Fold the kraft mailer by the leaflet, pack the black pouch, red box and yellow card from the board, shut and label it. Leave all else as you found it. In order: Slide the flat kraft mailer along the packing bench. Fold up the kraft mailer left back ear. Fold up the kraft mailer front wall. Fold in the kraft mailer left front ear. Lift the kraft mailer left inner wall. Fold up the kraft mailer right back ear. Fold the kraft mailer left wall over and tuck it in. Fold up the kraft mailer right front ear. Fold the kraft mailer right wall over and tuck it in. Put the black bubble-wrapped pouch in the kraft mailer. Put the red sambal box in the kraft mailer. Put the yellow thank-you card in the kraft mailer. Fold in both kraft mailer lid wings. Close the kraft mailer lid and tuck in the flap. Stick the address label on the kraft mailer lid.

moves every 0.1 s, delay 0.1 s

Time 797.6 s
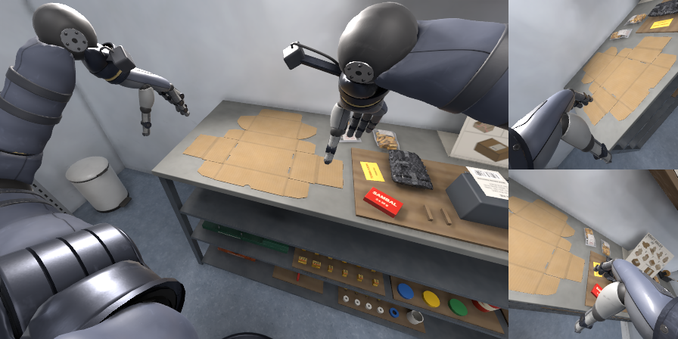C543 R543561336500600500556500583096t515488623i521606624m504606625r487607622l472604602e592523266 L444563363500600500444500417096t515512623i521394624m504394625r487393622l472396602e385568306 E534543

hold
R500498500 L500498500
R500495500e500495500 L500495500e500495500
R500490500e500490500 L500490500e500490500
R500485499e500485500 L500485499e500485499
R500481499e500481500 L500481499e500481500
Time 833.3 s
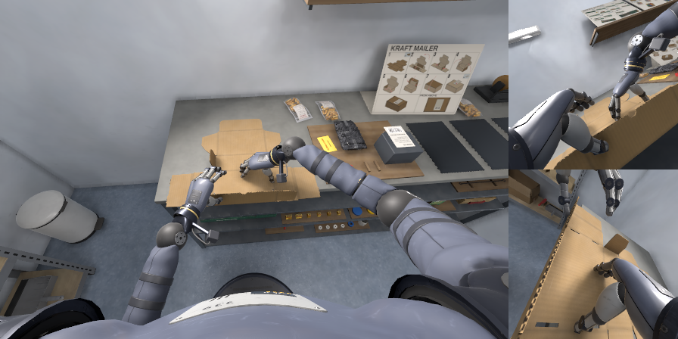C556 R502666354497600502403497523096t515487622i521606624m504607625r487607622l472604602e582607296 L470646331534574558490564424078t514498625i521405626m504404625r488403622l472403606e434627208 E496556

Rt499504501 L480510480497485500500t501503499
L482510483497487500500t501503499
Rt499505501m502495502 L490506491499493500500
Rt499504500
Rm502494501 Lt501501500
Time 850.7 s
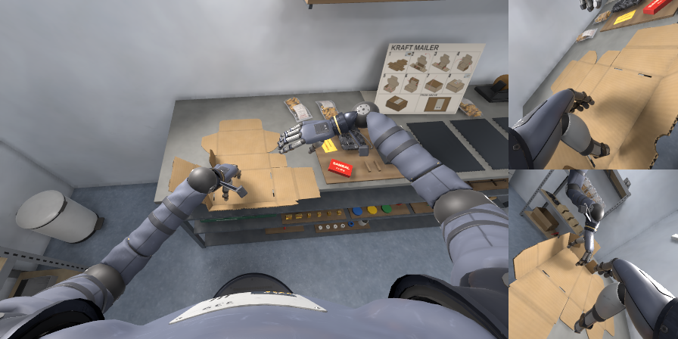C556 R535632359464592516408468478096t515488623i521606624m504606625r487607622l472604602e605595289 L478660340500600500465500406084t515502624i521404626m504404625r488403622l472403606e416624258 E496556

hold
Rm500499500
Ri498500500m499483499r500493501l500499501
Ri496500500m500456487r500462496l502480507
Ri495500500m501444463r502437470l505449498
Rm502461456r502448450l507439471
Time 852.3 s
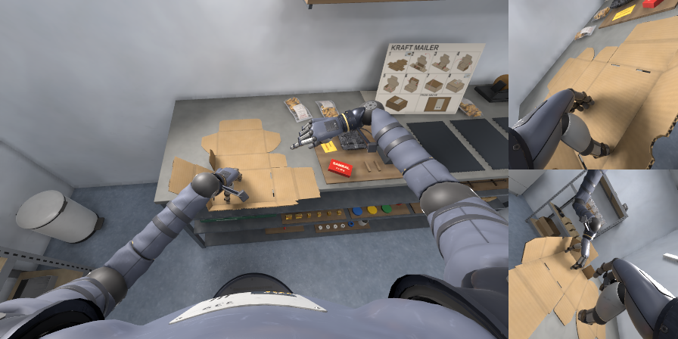C556 R542632365449584517419458460046t515506624i515589626m507544574r490540566l479539560e600596294 L479666340501600501465501406083t515503624i521404626m504406624r488403622l472403606e417625257 E496556

R513502512505491507500t500512500i500489500 L499505496511500501500
R505501505502496503500t500505500i500493500 L498505496512500501500m500498501
Rt501507499i501491499m500500499r500500499l500500499 L498505496513500501500t500499501m501497501
Rt500499500i500497500m499500500l501500500 L499505496513500502500t500498501
Rt500502500i500497500 L499506496513500502500
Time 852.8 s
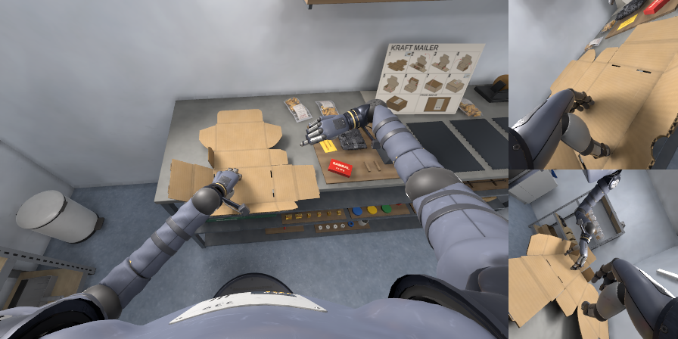C556 R546632369440578516427454449024t516520624i516573625m507544574r490540566l478539559e593593301 L479665340499597522465521409084t515503624i521404626m504405625r488403622l472403606e417627249 E496556

Rt500509499i501490499m500500499l500500499 L499506497513500501500
R499501502t501522495i502478494m500500497r500500497l500500497 L498506497513500501500
Rt500503500i500498500m500500501r501500500l500499500 L498506497513500501500
Rt499492502i498510502m500500502r500500501l500500501 L499507498513500501500t500498500m499498500
Rr500500502 L499507498513500501500
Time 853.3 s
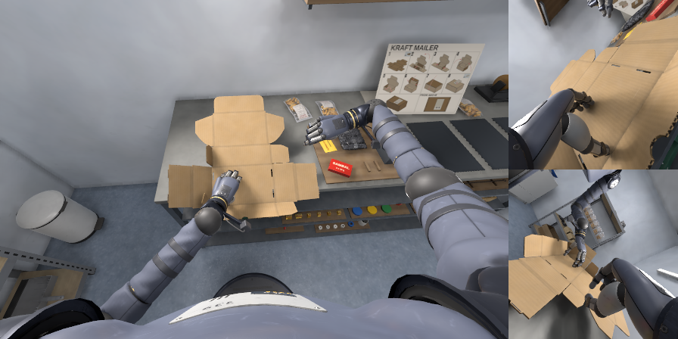C556 R546633369440579516427455449008t516530623i516563624m506544573r490540565l479539558e593593301 L479664338497589545465541416084t515503625i521404626m504404625r488403622l472403606e419629236 E496556

Ri499506501 L498506499513500501500
L498506500513500501500e520502474
L498506500514499501500m500499501e522501476
L497506500514499501500e527501477
L498506501510500501500
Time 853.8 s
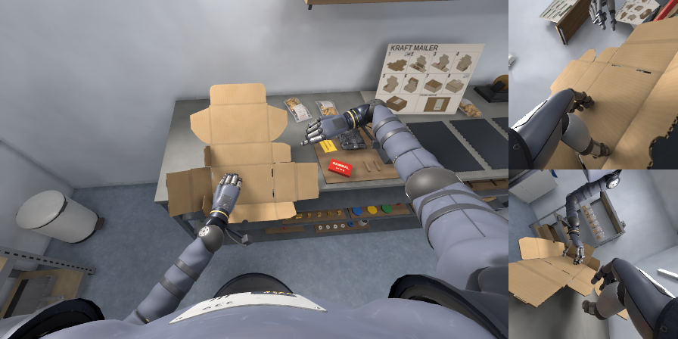C556 R546632369440579516427455449022t514521625i515572626m506544574r490540566l478539559e593593302 L479663337495576565464560428084t514503624i521404626m504403625r488403622l472403606e428630223 E496556

L498507502
Lt502498501m500501500
hold
hold
Lt503500500m501500500
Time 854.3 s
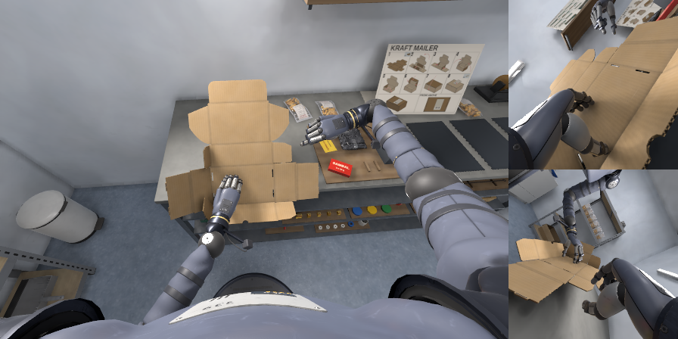C556 R546632369440579516427455449022t514521625i515572626m506544574r490540566l478539559e593593302 L480664336495572569464563432083t513501625i521404626m503401625r488403622l472403606e434630218 E496556

Lt502496500i500502500m501502500
R500502504 Lt502492501i500505501m501503501
Lt502489501i500506501m501505501
Lt502492501i500503500m501505500
Lt502495501i500501500m501504501
Lt502496501i500499500
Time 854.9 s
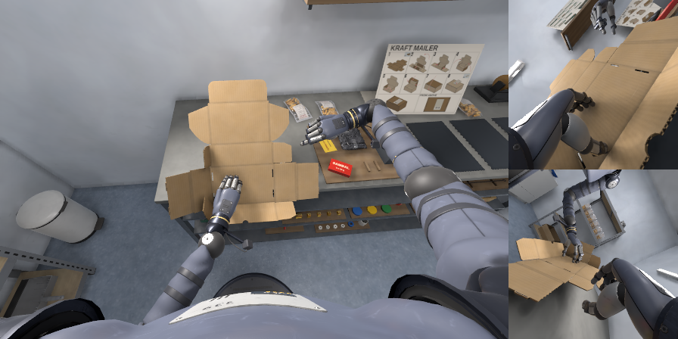C556 R546632370440579516427455449022t514521625i515572626m506544574r490540566l478539559e593593302 L480664336495572569464563431079t513499625i521408626m504402625r488403622l472403606e434630218 E496556

R500502503 Lt502498501i500498500m500502501
R494507503499500500500 Lt502499500
R484514503497499500500 L497504507t502498500
R477518502495499500500 Lt502494500i500502500m501503500
R474516502496500500500 Lm501502500
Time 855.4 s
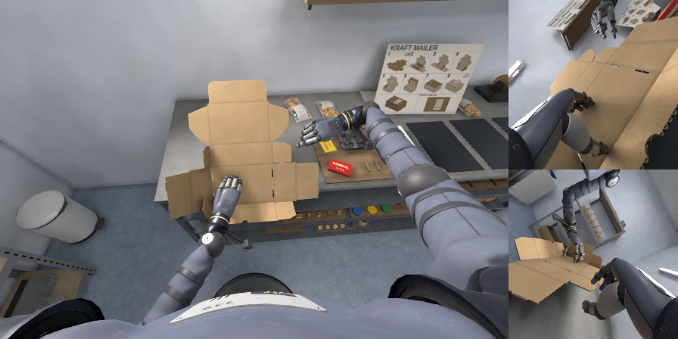C556 R542636370440579513428453450022t514521625i515572626m506544574r490540566l478539559e589593304 L479664336495572569464563431080t513500624i521406626m503403625r488403622l472403606e434630218 E496556

R474511501497500500500 Lt502496501i500501500
R476506500 Lt502498501i500499500
R478502501 Li500498500
R480501501 Lt502499500
R485501501 Lt502500500m500501500
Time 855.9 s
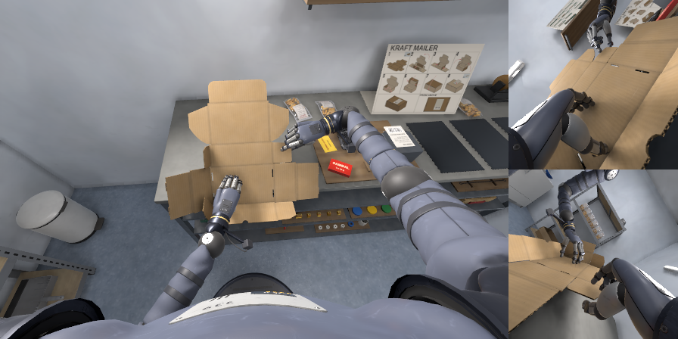C556 R529640369440579510428451451022t514521625i515572626m506544574r490540566l478539559e582596305 L480664336495572569464563431080t513500625i521407626m504403625r488403622l472403606e434630218 E496556

hold
Li500499499
Lt502500500
Rt501502500i500498500
R499500502498500499500i500494500 Li500499500
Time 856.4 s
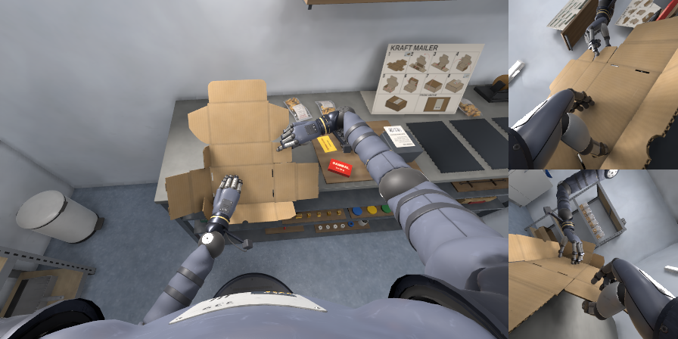C556 R526640369440579510428451451022t515521625i515572626m506544574r490540566l478539559e581597305 L480664336495572569464563432081t513501624i521405625m504404624r488403622l472403606e434630218 E496556

R497497501495498496500t500502500i500494500
R496496500493497494500i500494500e496489511
R496495500492496494500i501494500
R497495500492496494500i501494500
R496495500493497494500i500494500
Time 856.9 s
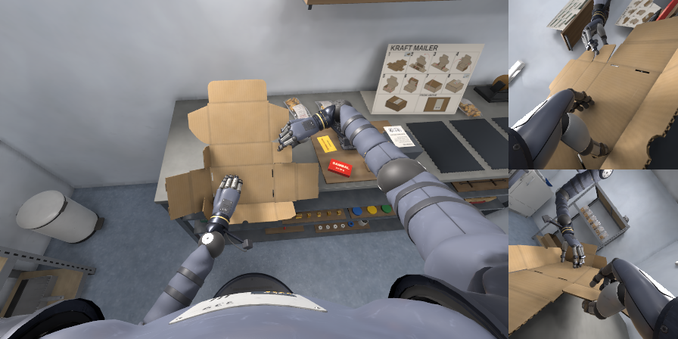C556 R525638367446584499426452453017t515521625i516563626m506544574r490540566l478539559e580594308 L480664336495572569464563432082t513501624i521405625m504404624r488403622l472403606e434630218 E496556

R496495500493497494500i500494500
R496496500492496494500i500494500 Lt502500500
R496495500492496494500i501493500
R496495500493497493500t501504499
R496495500493497493500t501514497i502490495m500500498r500500499l501500499
